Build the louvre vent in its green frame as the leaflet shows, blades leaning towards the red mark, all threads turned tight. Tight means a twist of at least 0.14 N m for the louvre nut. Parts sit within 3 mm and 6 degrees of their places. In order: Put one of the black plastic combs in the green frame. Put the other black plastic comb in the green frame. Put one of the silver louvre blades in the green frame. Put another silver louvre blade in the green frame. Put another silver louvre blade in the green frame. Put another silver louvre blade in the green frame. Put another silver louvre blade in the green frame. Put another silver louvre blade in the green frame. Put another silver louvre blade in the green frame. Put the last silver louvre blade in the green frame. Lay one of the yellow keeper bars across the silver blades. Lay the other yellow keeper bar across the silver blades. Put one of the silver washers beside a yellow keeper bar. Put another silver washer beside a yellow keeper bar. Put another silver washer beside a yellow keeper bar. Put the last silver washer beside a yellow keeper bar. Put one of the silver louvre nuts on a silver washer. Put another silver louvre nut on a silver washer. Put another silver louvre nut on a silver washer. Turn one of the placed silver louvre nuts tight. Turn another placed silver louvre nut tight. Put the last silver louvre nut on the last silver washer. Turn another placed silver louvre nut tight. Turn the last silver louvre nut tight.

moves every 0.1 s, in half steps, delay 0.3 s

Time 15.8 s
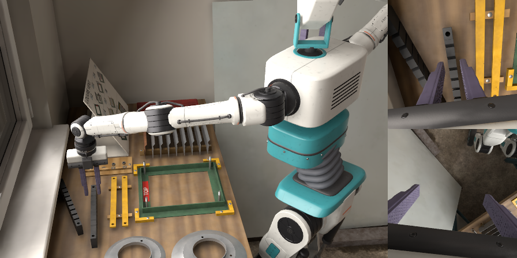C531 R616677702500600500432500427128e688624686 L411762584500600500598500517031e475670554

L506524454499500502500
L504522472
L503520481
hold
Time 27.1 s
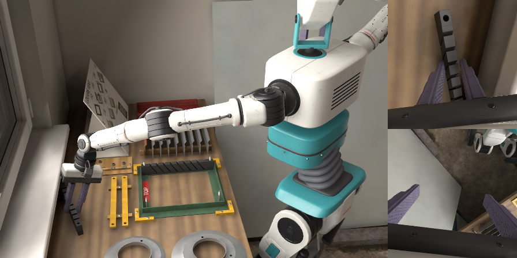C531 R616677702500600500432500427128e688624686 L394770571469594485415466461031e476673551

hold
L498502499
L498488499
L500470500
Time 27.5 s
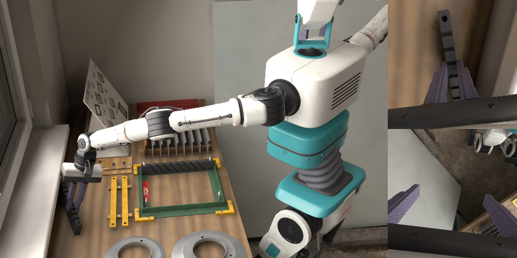C531 R616677702500600500432500427128e688624686 L394770571469594486415466461017e476673551

L503450502
L511438509
L532438523
L556442539
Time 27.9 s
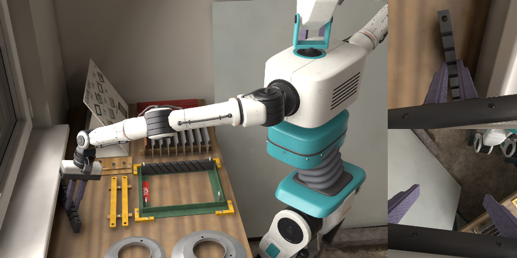C531 R616677702500600500432500427128e688624686 L394766571469594485415466461017e476671550

L567442536498510496500
L569444523494524491500e509474456
L572466511493540486500
L576490504490550482500
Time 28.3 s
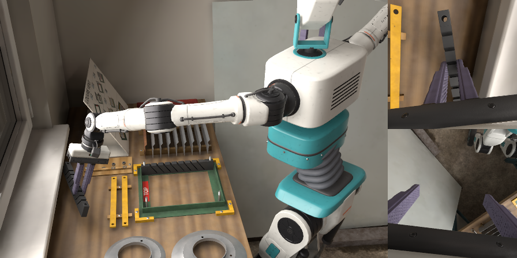C531 R616677702500600500432500427128e688624686 L403753577468594485414465462017e476661542

L580502502490554482500
L581502500489556484500
L581500500491558485500
L579500499492558483500
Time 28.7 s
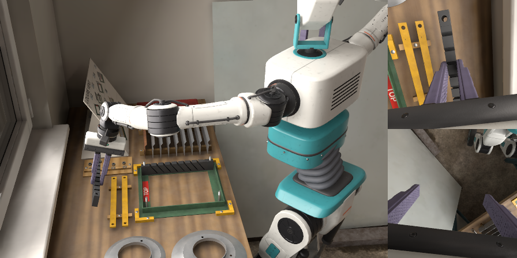C531 R616677702500600500432500427128e688624686 L421747579475596488403475498017e480658530

L578502501494556484500
L580502502495556485500
L581502500495558485500
L579500499495558485500
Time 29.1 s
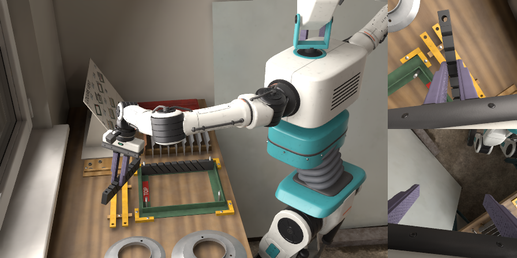C531 R616677702500600500432500427128e688624686 L439747579482598492410487541017e483658521

L579500499498556484500e516498475
L579500499500556486500
L578500501500556488500
L578502501500556488500
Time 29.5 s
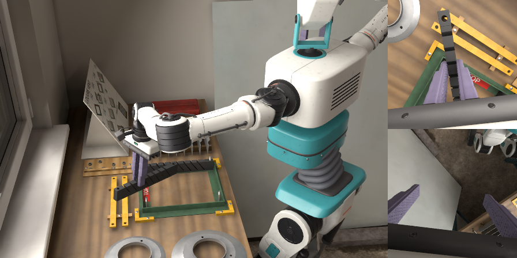C531 R616677702500600500432500427128e688624686 L454747580488599495432496573017e486659516

L577502500501554487500
L568504499502548489500
L545514500503532492500
L522522500500514496500
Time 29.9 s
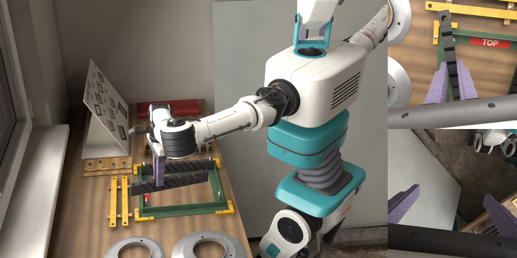C531 R616677702500600500432500427128e688624686 L473748580497600498474501596017e490661510

L507518500501504498500
hold
hold
hold
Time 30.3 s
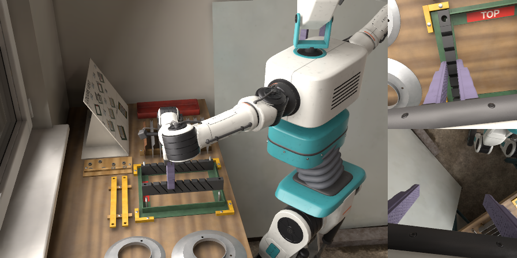C531 R616677702500600500432500427128e688624686 L479752580500600500489500599017e491662509

L498506503499500497500
L498514503
L501516503
L499516502
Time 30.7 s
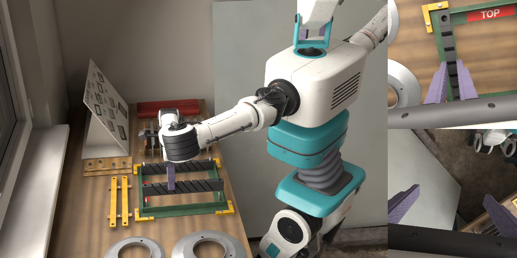C531 R616677702500600500432500427128e688624686 L479752580500600500489500599017e491662509

L499516502498498496500
L499516502496498495500
L499516502496500495500
L499516502
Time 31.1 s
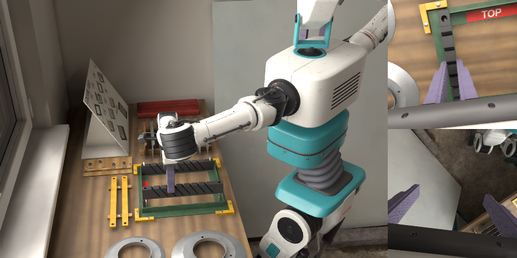C531 R616677702500600500432500427128e688624686 L479756581502600499488501599017e489662512

L500520500
L500522500502500504500
L501526498504500505500
L501528498505500503500
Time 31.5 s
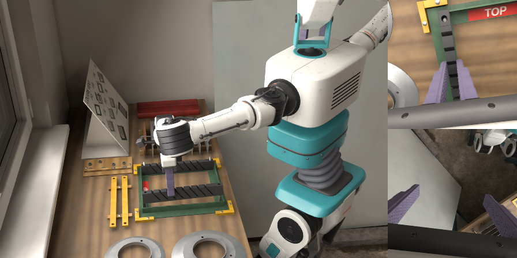C531 R616677702500600500432500427128e688624686 L479760581504600497488503599017e487662515

L501528498
L500524500
L500518500500500500500
L500512500
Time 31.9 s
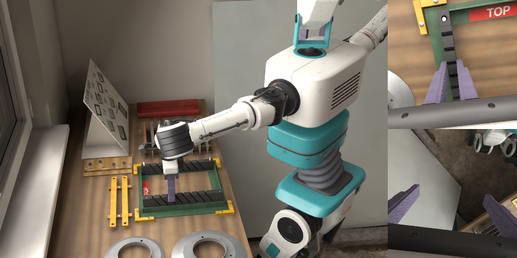C531 R616677702500600500432500427128e688624686 L479767581501600500488500599017e487663515

hold
hold
hold
L500502500500500500513
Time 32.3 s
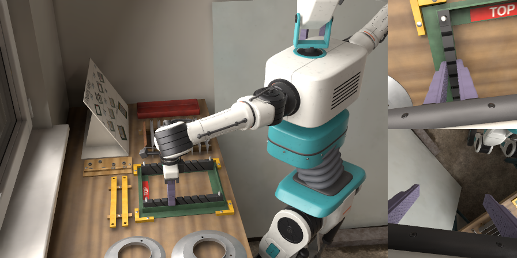C531 R616677702500600500432500427128e688624686 L479769581500600500488500599018e486664516

hold
hold
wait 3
L500492500
L500476500
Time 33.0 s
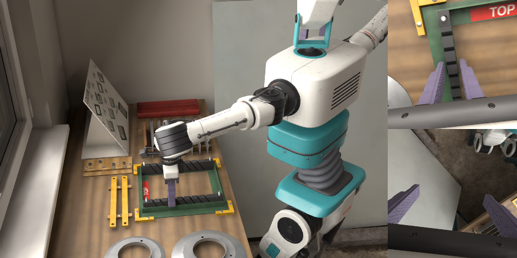C531 R616677702500600500432500427128e688624686 L479770581500600500488500599031e486664516

L503454502500502500500
L507436507500504500500
L520428525500510500500
L542430549498520499500
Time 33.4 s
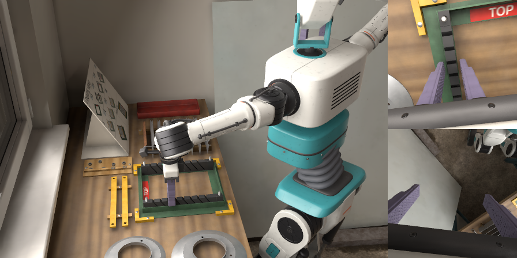C531 R616677702500600500432500427128e688624686 L479766581500600500488500599031e488663514

L556432567498530499500
L563432576498534499500
L566430578501536498500
L568430580501536498500
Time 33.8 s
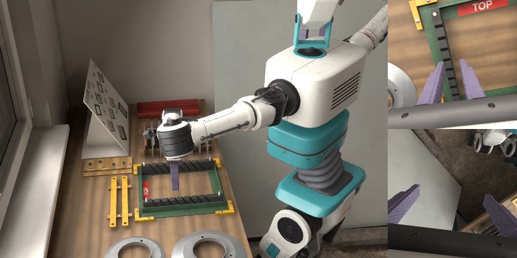C531 R616677702500600500432500427128e688624686 L484752586500600500497500600031e487661515

L564434577501534498500
L560440572500532500500e482458593
L548450558501526498500e493462577
L533466538499516497500
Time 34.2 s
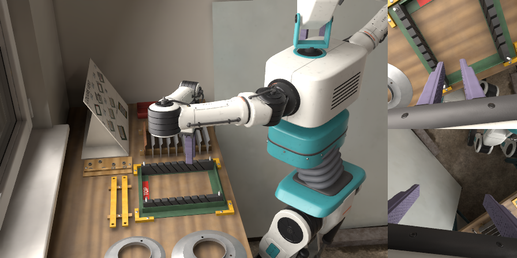C531 R616677702500600500432500427128e688623686 L500735606500600500527500596031e478653538

L517482521501508498500
L506494509
hold
hold
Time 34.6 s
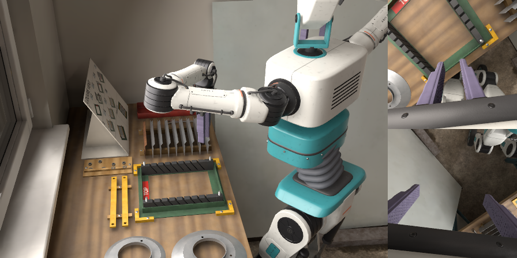C531 R616677702500600500432500427128e688623686 L509726617500600499542500591031e477647550

hold
B497500505
B488500519
B478499537
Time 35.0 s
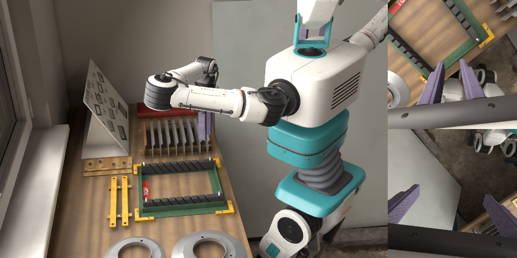C531 R616677702500600500432500427128e688624686 L509725617500600500543500590031e476647550

R500498496 L502498494500500500500 B471499549
B471499550
B476499540
B487499522
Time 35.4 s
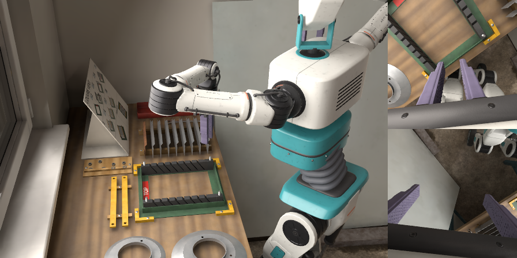C531 R613677700500600500436500423128e686624687 L512725609501600500538500593031e483647540

L500500504 B497500509
R500502504 B501500509
B501500520
B500500532
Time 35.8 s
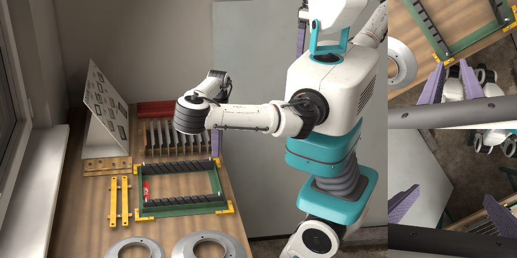C531 R609677693500600500446500416128e682623690 L519725591500600500526499597031e498647519

R499500497 B500500542
B500500551
R497500501 L498502499 B499500559
B499500565
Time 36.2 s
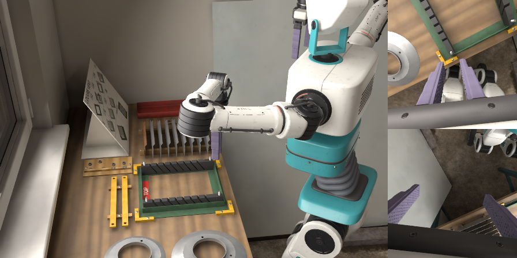C531 R600677693500600500452500412128e672624696 L518725584501600500519500598031e504647509

B499500570
B500500575
L500500500 B500500578
B500500578
